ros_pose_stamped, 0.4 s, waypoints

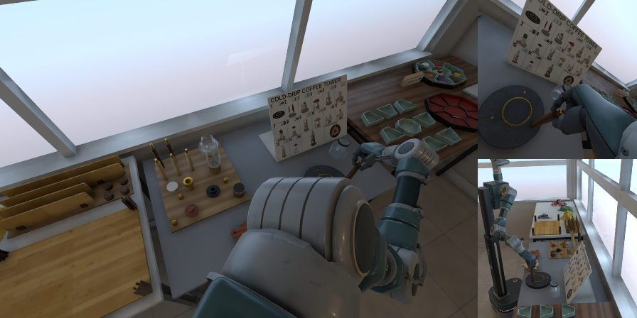R -88 -679 168, 2 -1 -100, 58 -82 2, 2, tips 7 35 125, 23 60 126, 6 45 69, -10 42 62, -21 41 56. Base. Head -61 53. Camera 84 -71 804, 29 -53 -80, -88 -48 0
pose: {position: {x: -0.0881, y: -0.6787, z: 0.1677}, orientation: {x: 0.953, y: 0.302, z: 0.007, w: 0.009}}
gripper: {position: 0.0019}
thumb: {thumb_x: 0.0073, thumb_y: 0.0355, thumb_z: 0.1248}
index: {index_x: 0.0233, index_y: 0.0598, index_z: 0.1258}
middle: {middle_x: 0.0064, middle_y: 0.0448, middle_z: 0.0693}
ring: {ring_x: -0.0101, ring_y: 0.0419, ring_z: 0.0620}
little: {little_x: -0.0214, little_y: 0.0409, little_z: 0.0557}
base: {forward: 0.0000, left: 0.0000, turn_left: 0.000}
head: {pan: -1.070, tilt: 0.921}

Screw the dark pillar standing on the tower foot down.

pose: {position: {x: -0.0886, y: -0.6789, z: 0.1677}, orientation: {x: 0.953, y: 0.302, z: 0.007, w: 0.009}}
gripper: {position: 0.0000}
thumb: {thumb_x: 0.0188, thumb_y: 0.0490, thumb_z: 0.1198}
index: {index_x: 0.0182, index_y: 0.0468, index_z: 0.1205}
middle: {middle_x: 0.0064, middle_y: 0.0448, middle_z: 0.0680}
ring: {ring_x: -0.0102, ring_y: 0.0419, ring_z: 0.0616}
little: {little_x: -0.0214, little_y: 0.0410, little_z: 0.0553}
base: {forward: 0.0002, left: 0.0001, turn_left: 0.001}
head: {pan: -1.069, tilt: 0.921}
